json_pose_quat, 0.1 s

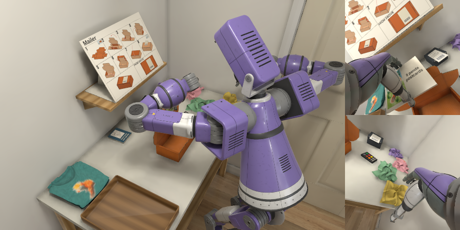R 424 -338 998, 0 -1 -100, 97 26 0, 96, tips 15 -13 123, 21 106 124, 4 106 125, -13 107 122. L 458 189 1066, 15 9 -98, -84 -52 -18, 96, tips 16 12 123, 21 -101 124, 4 -102 125, -12 -102 122. Base. Camera -473 712 1875, 66 -40 -64, -51 -86 1
{"right": {"position": [0.424, -0.338, 0.998], "rotation": [0.002, 0.608, 0.794, -0.004], "gripper": 0.096, "thumb": [0.015, -0.013, 0.123], "index": [0.021, 0.106, 0.124], "middle": [0.004, 0.106, 0.125], "ring": [-0.013, 0.107, 0.122]}, "left": {"position": [0.458, 0.189, 1.066], "rotation": [0.078, -0.869, 0.486, -0.042], "gripper": 0.096, "thumb": [0.016, 0.012, 0.123], "index": [0.021, -0.101, 0.124], "middle": [0.004, -0.102, 0.125], "ring": [-0.012, -0.102, 0.122]}, "base": [0.000, 0.000, 0.000]}

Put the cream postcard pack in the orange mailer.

{"right": {"position": [0.424, -0.338, 0.999], "rotation": [0.003, 0.608, 0.794, -0.003], "index": [0.021, 0.105, 0.124]}, "left": {"position": [0.426, 0.150, 1.059], "rotation": [0.091, -0.868, 0.485, -0.051], "gripper": 0.083, "thumb": [0.016, -0.024, 0.127], "index": [0.021, -0.078, 0.126], "middle": [0.004, -0.095, 0.126], "ring": [-0.012, -0.099, 0.122]}}
